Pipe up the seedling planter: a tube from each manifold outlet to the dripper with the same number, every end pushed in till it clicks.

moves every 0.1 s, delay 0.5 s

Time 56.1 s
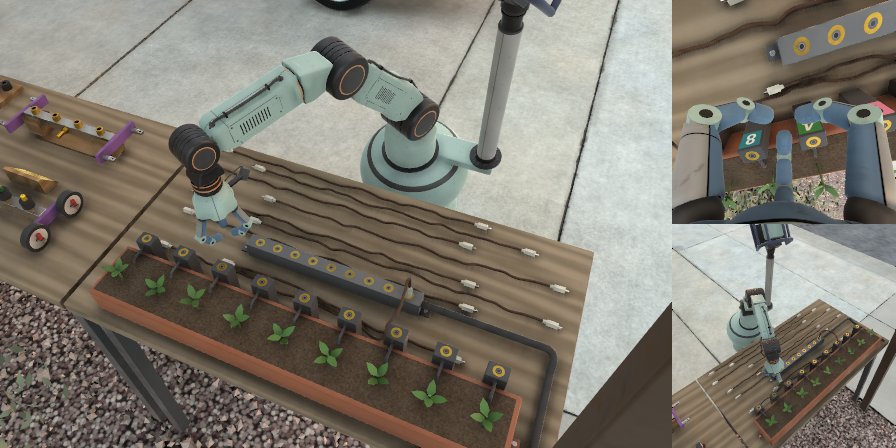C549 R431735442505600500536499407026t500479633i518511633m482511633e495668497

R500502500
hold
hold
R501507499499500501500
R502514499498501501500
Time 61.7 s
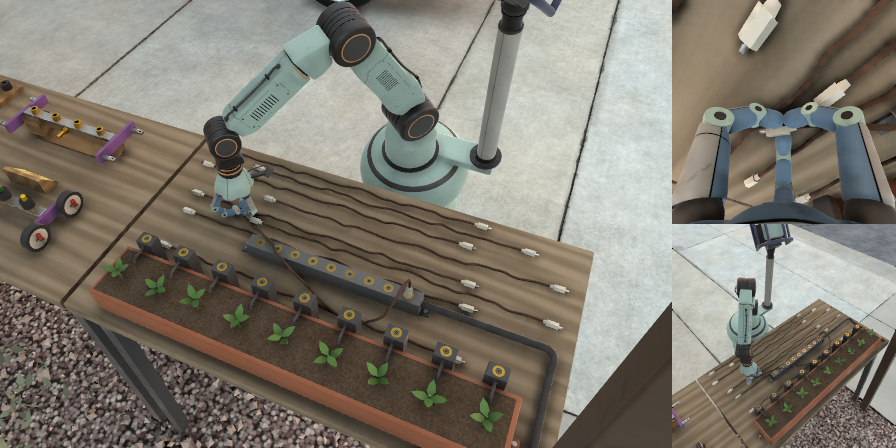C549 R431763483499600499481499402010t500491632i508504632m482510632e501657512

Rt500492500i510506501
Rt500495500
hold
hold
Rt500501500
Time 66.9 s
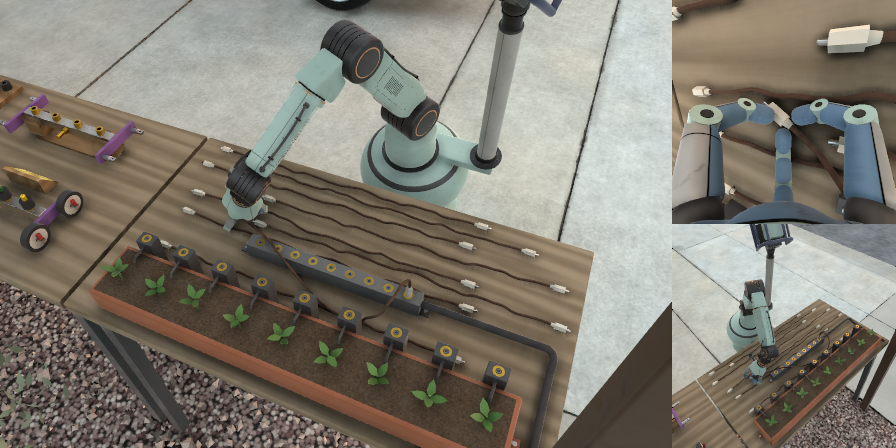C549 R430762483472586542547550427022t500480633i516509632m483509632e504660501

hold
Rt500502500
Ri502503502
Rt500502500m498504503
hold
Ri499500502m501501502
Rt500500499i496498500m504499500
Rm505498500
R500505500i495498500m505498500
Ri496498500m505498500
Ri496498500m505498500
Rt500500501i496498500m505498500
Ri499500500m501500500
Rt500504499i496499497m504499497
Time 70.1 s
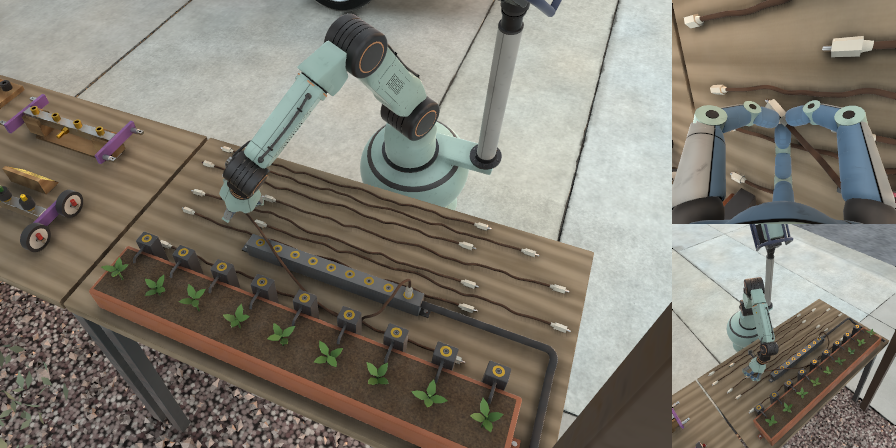C549 R430755483473586542547550427009t500486630i511505633m490504633e506658503

R520453484491510495500
R522449483490511494500i490496493m510495493
R523446481489511494500
R524446481489511495500
R525446481488512495500
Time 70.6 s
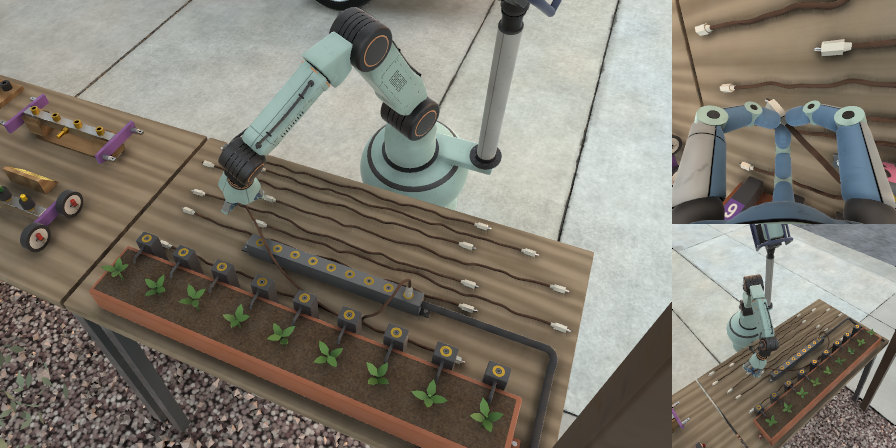C549 R433745480477589539544546423008t500487630i511505634m490505634e509655506

R526448480488512495500
R527448479488512496500
R530451476487512497500
R533454474487511497500i491496494
R535458473487510497500m510497494
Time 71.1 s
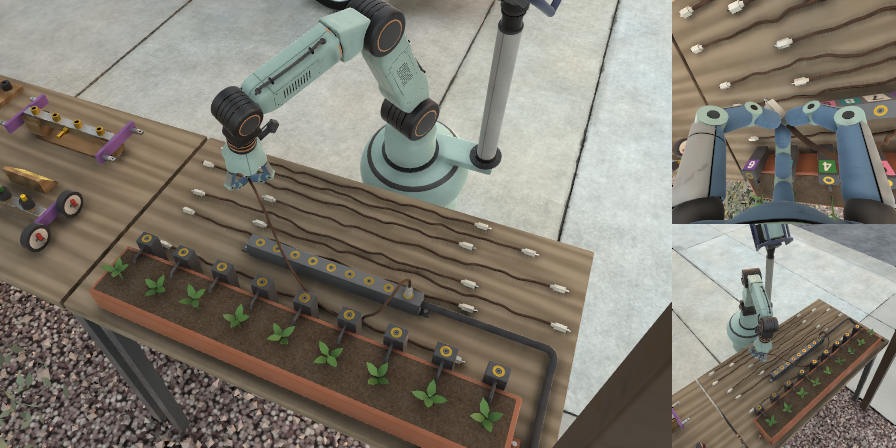C549 R445717470491597524531525408008t500487629i510505634m490504634e516651511

R538461470486510498500
R541465468486510499500
R542469467486510499500t500501501i490497494
R544473466486509499500
R544477465486507500500
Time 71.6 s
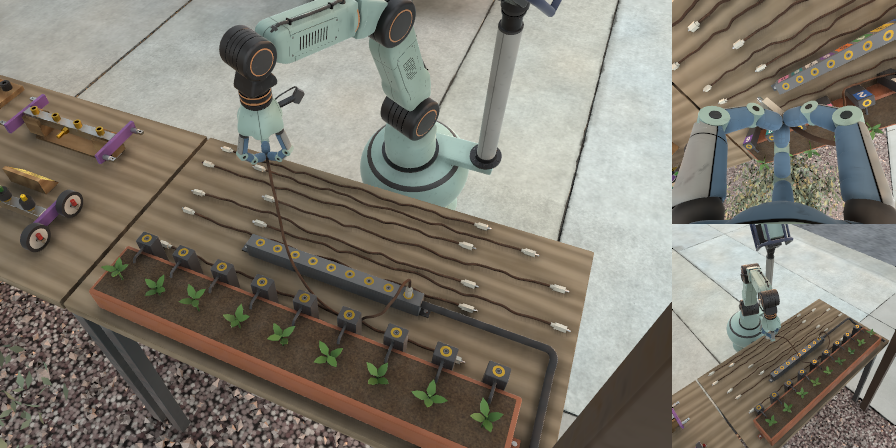C549 R461689456499600501510501401004t500489628i509503633m491502633e521648514

R547482463487507501500m511497493
R547486462488507501500t500501501
R547489461487506501500i490497493
R548492460487505501500
R548496460488505501500
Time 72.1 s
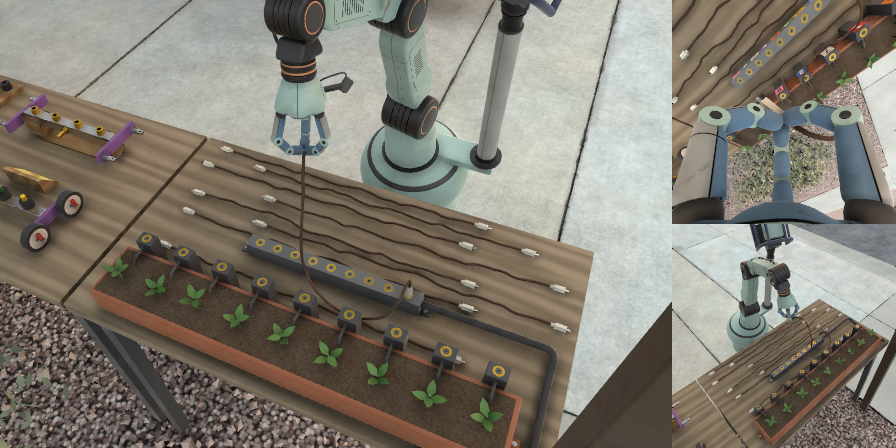C549 R483671437498597476492476403003t500490629i509502633m491502633e529645518

R547501458489506501500
R545509457490506501500
R541518457492506500500
R530533461495506497500
R517547466498506495500
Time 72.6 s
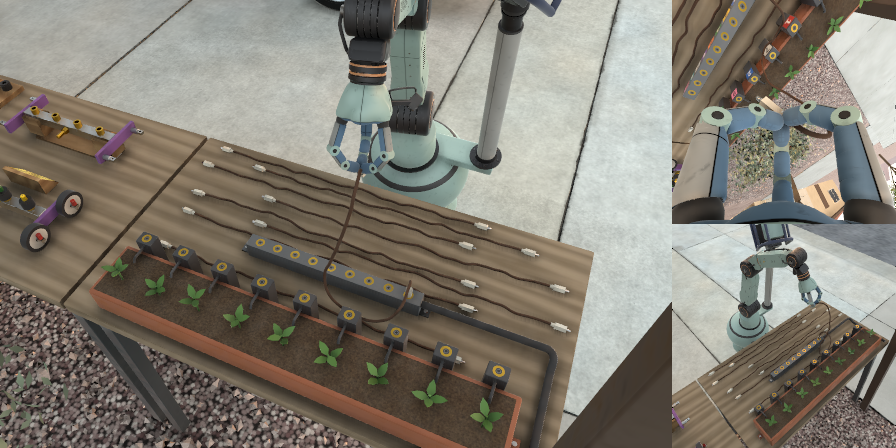C549 R508662415491589455482454413002t500491629i509502633m491502634e533645519

R500555477502505493500
R488559487505503492500
R483559492506503492500
R482557493506503492500
R483555493506503492500
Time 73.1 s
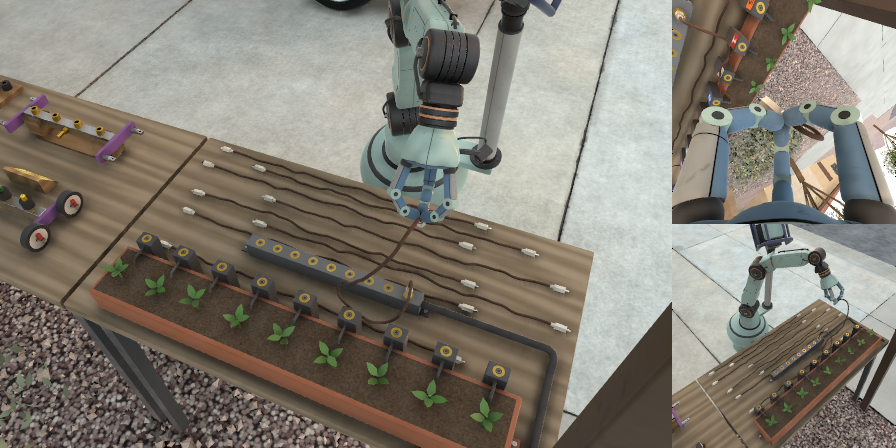C549 R530670391485582444472442423002t500491629i509502633m491502634e536648508

R486548494505502493500
R490540495503501495500
R493534495501501497500
R497526496
R498519497
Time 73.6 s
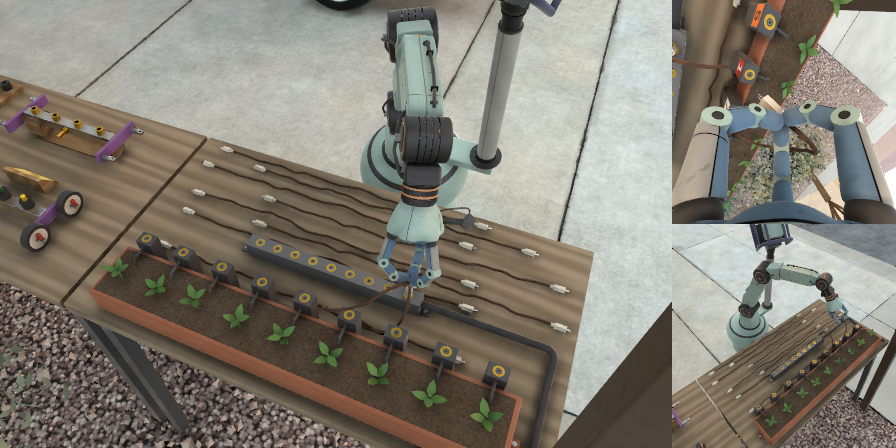C549 R525701383493587452458454422002t500491629i509502633m491501634e534652500

R499510498i490498494m510498494
Rt500499501i491498495m509498495
R500500500
Rt500500501
hold
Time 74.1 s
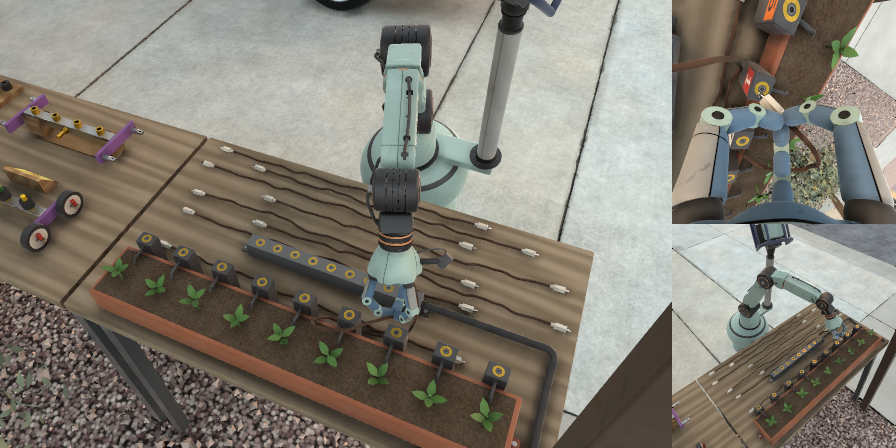C549 R520723380499590456452461421002t500491629i509502633m491501634e531656493

R500500500m510498494
R501502501497500503500t500501500i490498494
R501504501493500507500
R502504502491500509500
R502504502491500508500
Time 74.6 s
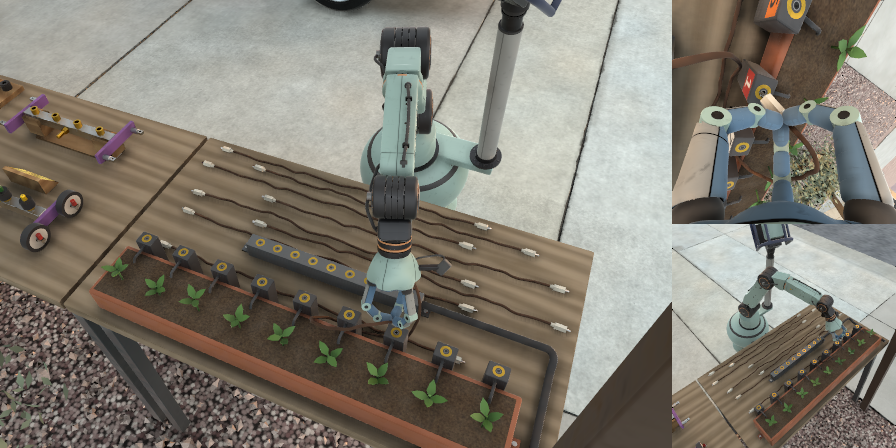C549 R520726380499590456452461421003t500490630i509502634m491501634e531657493

R500504500494500505500m511498493
R497506498t500501500i489497493
R495507497m511497493
R495507497
R500505500505500501500t500502500m512497493
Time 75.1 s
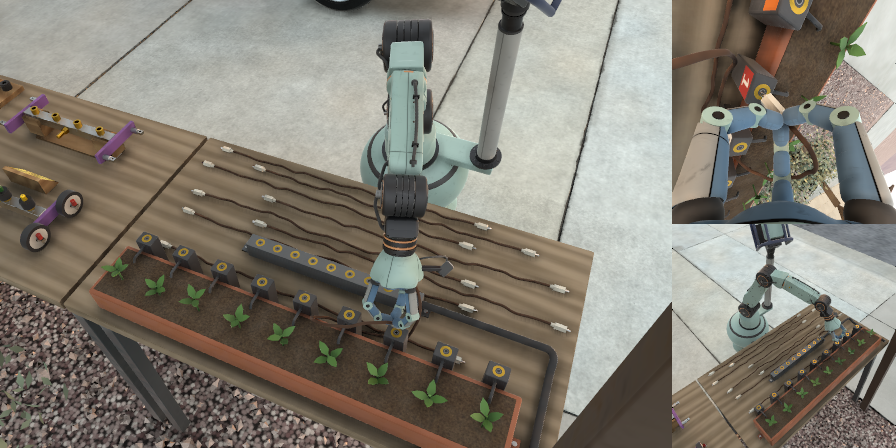C549 R520727380491586449456451425002t500490630i509502634m491501634e532654496

R505502503512499503500t500502499
R509502504516499504500t500503498i488496491m513496491
R510503504517500503500i487495490m514495491
R507503504512500502500
hold
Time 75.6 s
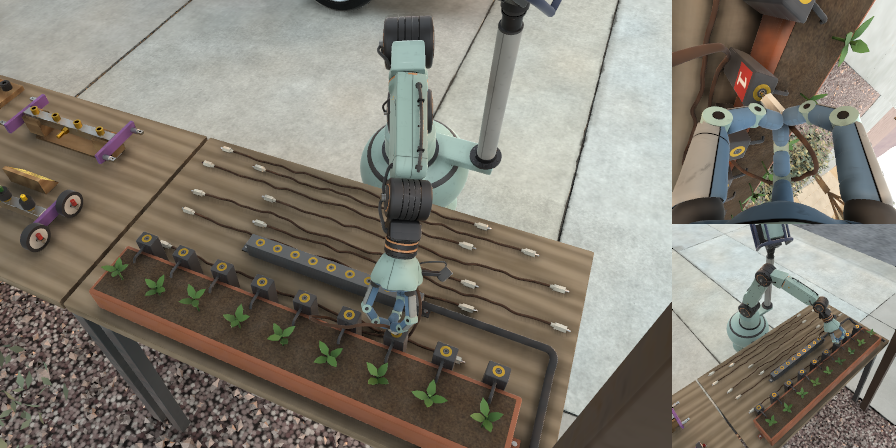C549 R518730379487582445459445428002t500490630i509501634m491501634e532654497

R502504502i487495491
hold
hold
R500500500500500500500
hold
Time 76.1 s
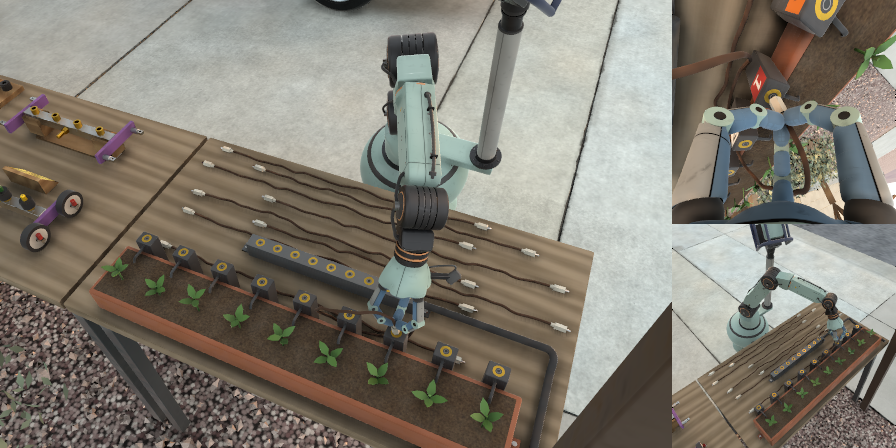C549 R521730381484592465461461416002t500492630i509503634m491502635e534659489

hold
hold
hold
R501503500
R502505499501500499500
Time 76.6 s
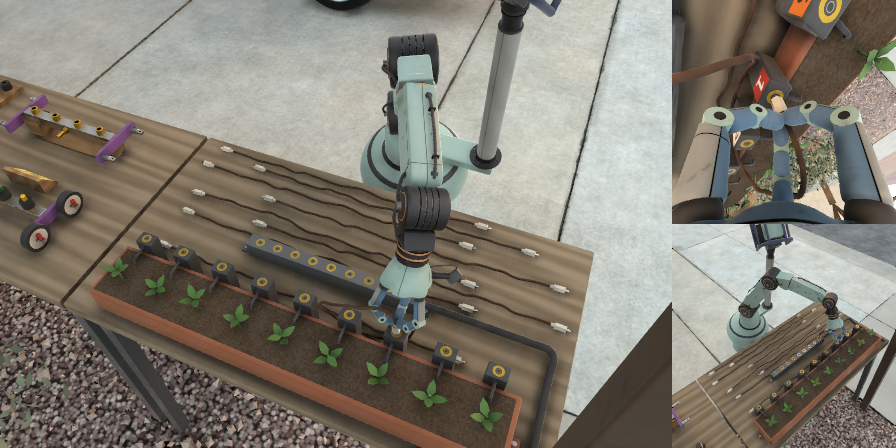C549 R521730381484592465461462416002t500492630i509502634m491501635e534659489

hold
R501505500
hold
hold
hold
hold
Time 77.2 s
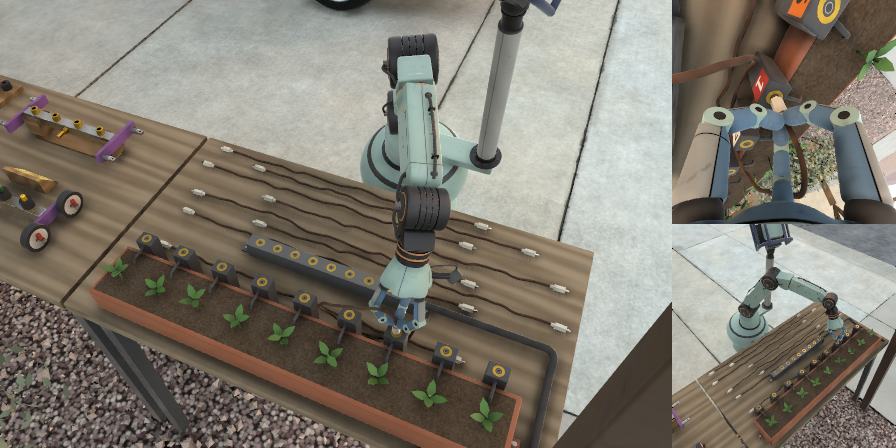C549 R522730381484593465461462416002t500491630i509502634m491501635e534659489

hold
hold
hold
R501506500t500504498i485494490m516495489
R501508500t500507495i481492485m520493484
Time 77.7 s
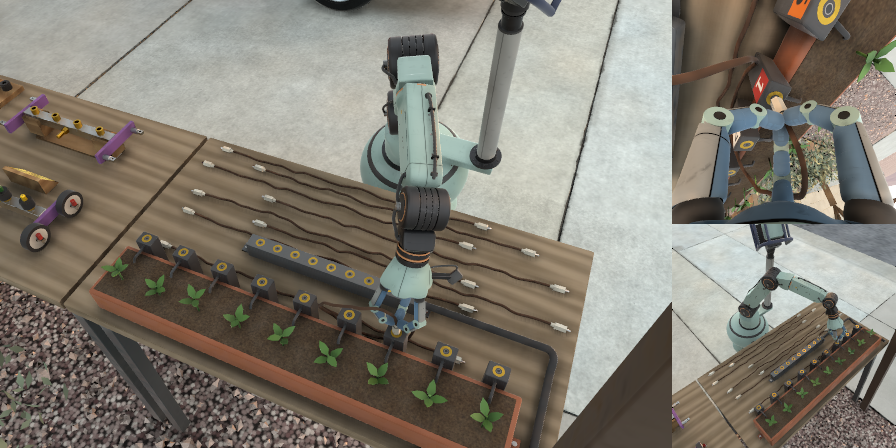C549 R522730381484593465461462416002t500491630i509502634m491501635e534659489

R501509500i480491484m520492483
R501511500t500507495
R501513500
R501514500
R501514500
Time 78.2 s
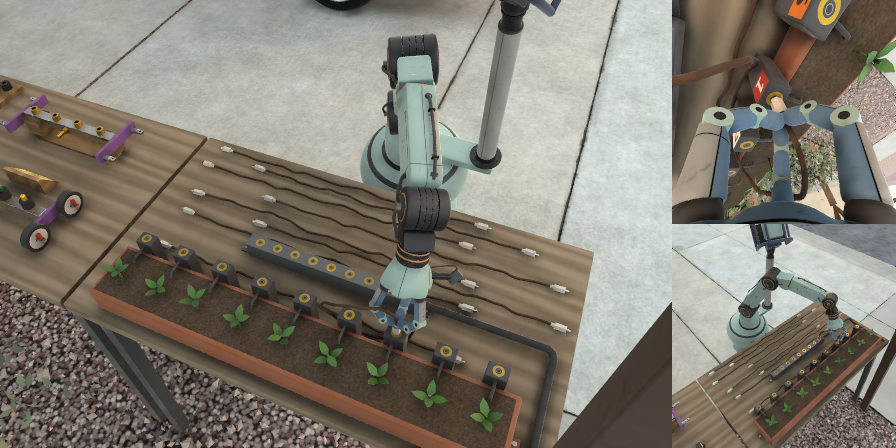C549 R522730381484592465461462416002t500492630i509503634m491501635e534659489

R500514500
R500515500
R500517500
hold
R500516499
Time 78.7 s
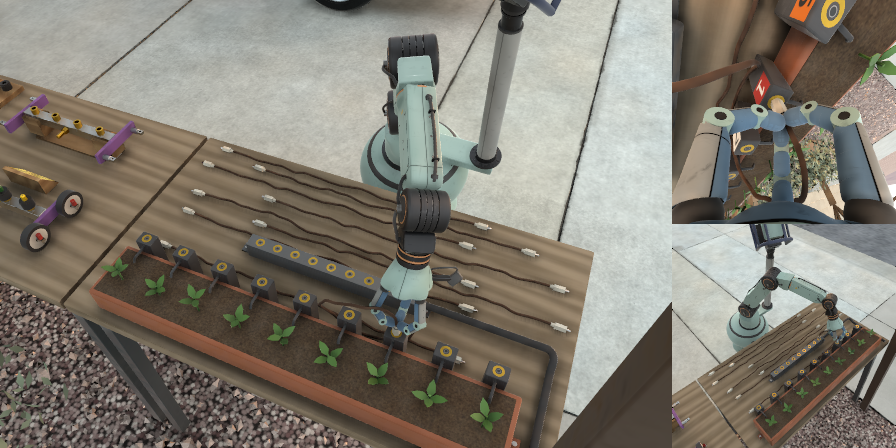C549 R522731381484592465461461416002t500493629i509503634m490502634e534659489

hold
hold
hold
hold
R500508499t500504498i481490486m520491485
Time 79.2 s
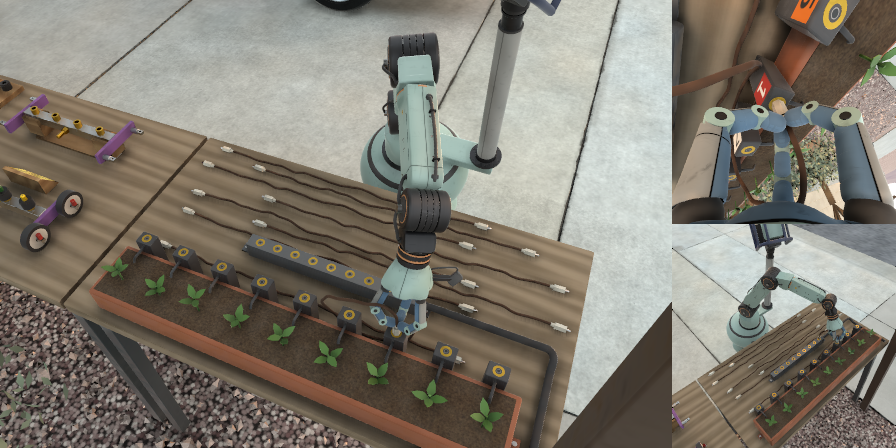C549 R522732382484592464461461417002t500493628i509504633m490503634e534659489

R500501499t500499501i490495492m512496491
R500498499t500492503i501502497m500503496
R500496500501500500500t500489504i507506499m494507498
R500495501i508508500m492508499
R501494502t500494502i508507501m492508501
R502496504i504502501m496503501
R502497505i501500500m500501500
R501498504m501499500
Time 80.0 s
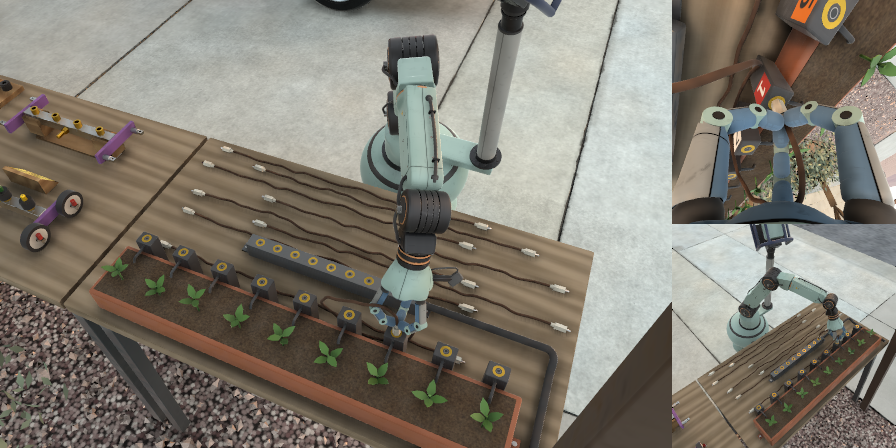C549 R522732382484593466461463416005t500489630i510503632m490503632e534659488

hold
hold
hold
R501492503t500498500i501501500m499501500
R502483506
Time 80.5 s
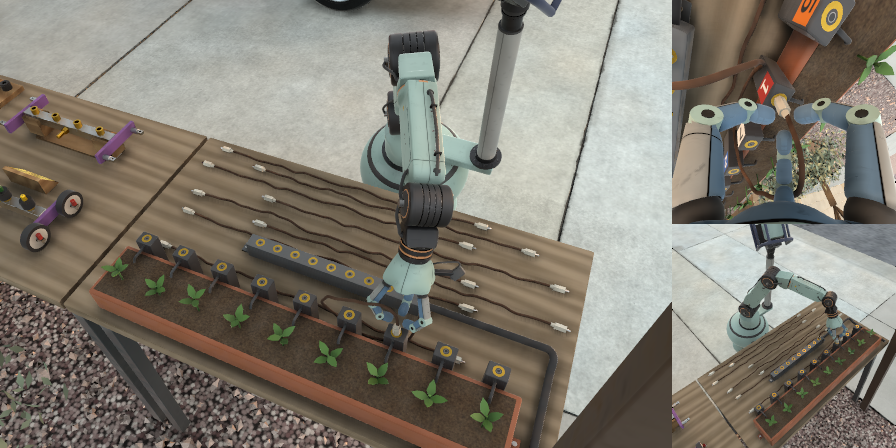C549 R523729383484593466461463416024t500481633i517510633m483510633e535658490

R504473509
R507467511
R516462511501500499500
R526466509501500498500
R537491499502504497500
R545517488504509497500
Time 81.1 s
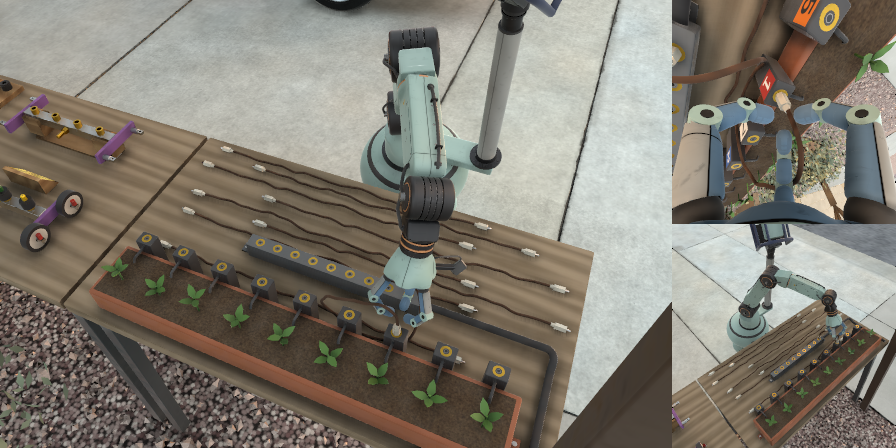C549 R524725385484593466461463416025t500479633i518510633m483510633e535656492

R543530483504516496500
R535532485503522496500
R529535488503525495500
R524538490503525495500
R517541492503525494500
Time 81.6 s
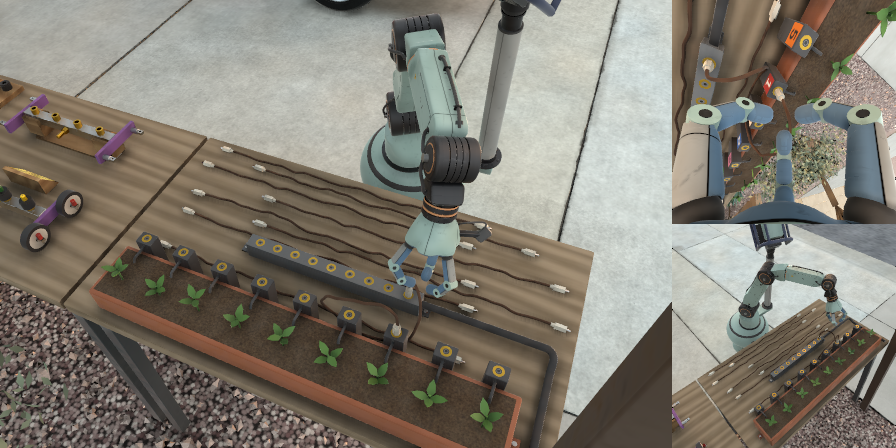C549 R535710389486594468458465416026t500479633i518511633m482511633e538654495

R509541495502524494500
R503537498501520494500
R501531500501515495500
R499523501501510497500
R500517500500505498500
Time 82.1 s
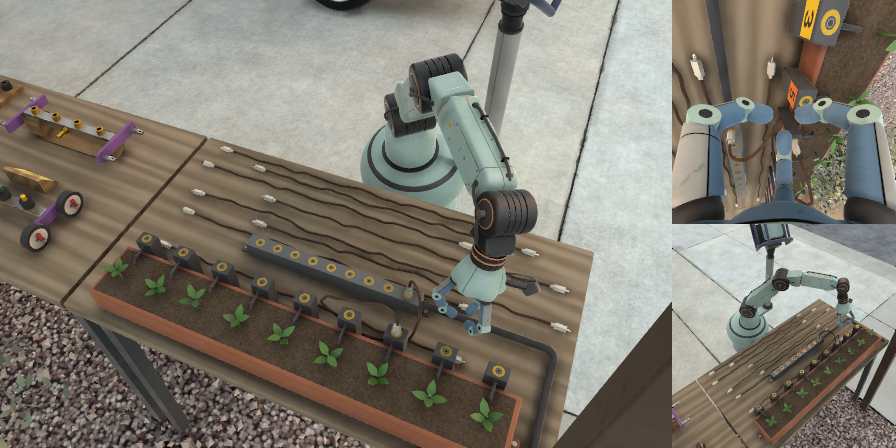C549 R554728381484597481426475438026t500479633i518511633m482511633e547667478

R500508500
R500503500500500500500
hold
hold
R497505498500501500500
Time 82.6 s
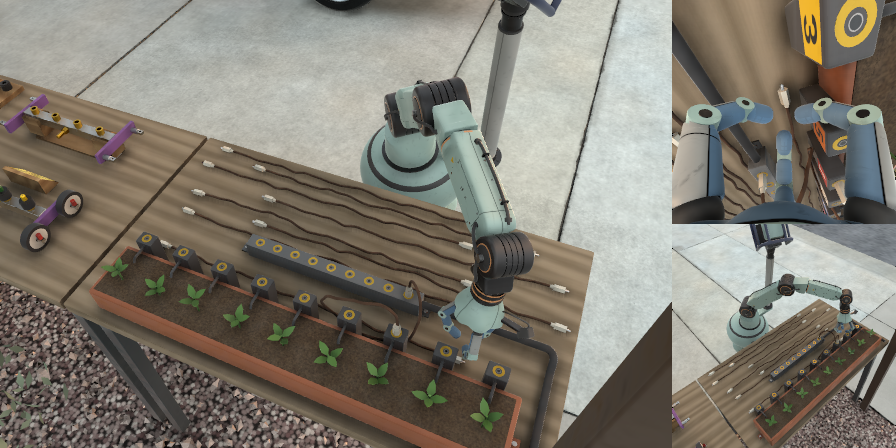C549 R556747380488599488407485466026t500479633i518511633m482511633e548675472

R495511497500502500500
R495518498500502500500
R497521499500502500500
R498521499
R499519500499501500500
